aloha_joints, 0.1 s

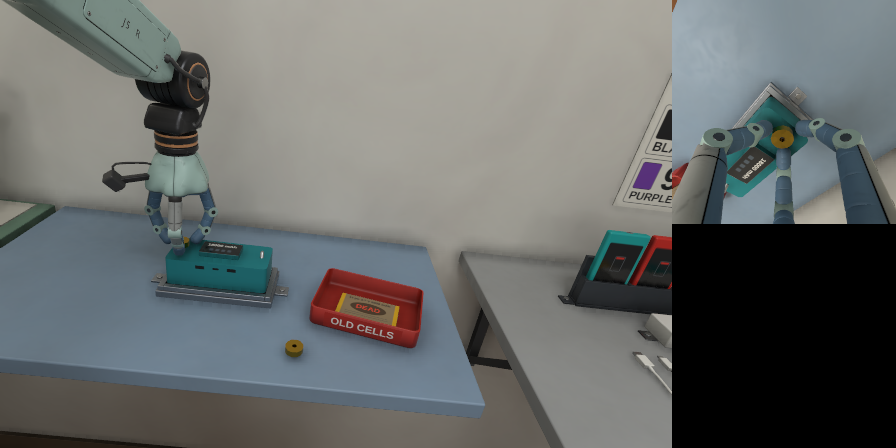R joints 15 32 78 3 60 -27, 541 -146 931, 0 0 -100, 98 18 0, 31, tips 0 -24 146, 21 12 147, -20 11 146. Torso joints 221. Camera -53 -348 1275, 90 -7 -44, -2 -99 12
[0.262, 0.553, 1.369, 0.058, 1.052, -0.469, 0.22, 0.000, -0.024, 0.146, 0.021, 0.012, 0.147, -0.020, 0.011, 0.146, 0.221]

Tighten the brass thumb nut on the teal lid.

[0.261, 0.552, 1.370, 0.057, 1.054, -0.992, 0.22, 0.000, -0.024, 0.146, 0.020, 0.012, 0.147, -0.020, 0.012, 0.146, 0.221]
